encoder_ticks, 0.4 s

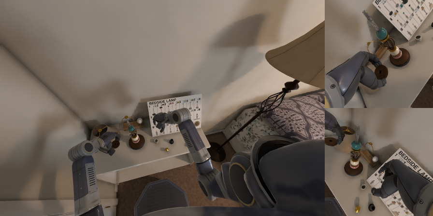R joints 15 9 -25 104 22 -77 -8, 451 -69 223, -9 19 -98, 91 42 0, 35, tips 15 12 124, 14 81 126, 7 44 74, -10 40 66, -21 39 60. L joints -15 -4 27 106 24 -71 -37, 425 210 172, 1 0 -100, -91 41 -1, 46, tips 15 -16 124, 24 -76 125, 6 -76 126, -10 -41 57, -22 -41 52. Torso joints 715. Base. Camera 107 -17 832, 62 -15 -77, -23 -97 0
2215,2145,1761,3226,2294,1176,1959,35,15,12,124,14,81,126,7,44,74,-10,40,66,-21,39,60,1880,2001,2353,3250,2316,1239,1627,46,15,-16,124,24,-76,125,6,-76,126,-10,-41,57,-22,-41,52,715,0,0,2048

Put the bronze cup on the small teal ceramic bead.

2215,2145,1761,3226,2294,1176,1958,35,15,13,124,14,82,126,7,44,73,-10,40,66,-21,39,60,1879,2157,2337,3322,2257,1018,1665,31,16,-28,123,23,-69,124,6,-70,124,-10,-43,56,-22,-42,51,715,0,0,2048
